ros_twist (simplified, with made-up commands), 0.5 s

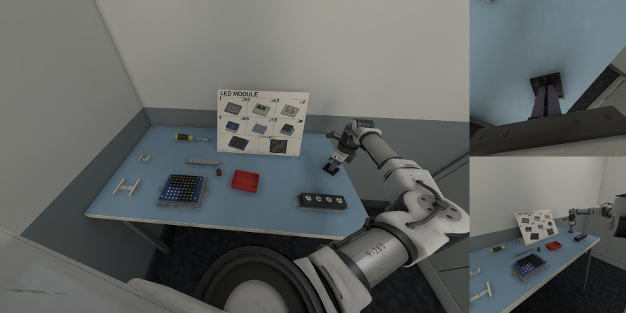R 823 -273 16, 0 0 -100, 83 -55 0, 3. Base. Camera 246 24 579, 66 20 -72, 29 -96 0

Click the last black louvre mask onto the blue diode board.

twist: {linear: {x: 0.001, y: 0.001, z: -0.001}, angular: {x: 0.00, y: 0.00, z: 0.00}}
gripper: {position: 0.000}
cmd_vel: {linear: {x: 0.000, y: 0.000}, angular: {z: 0.000}}
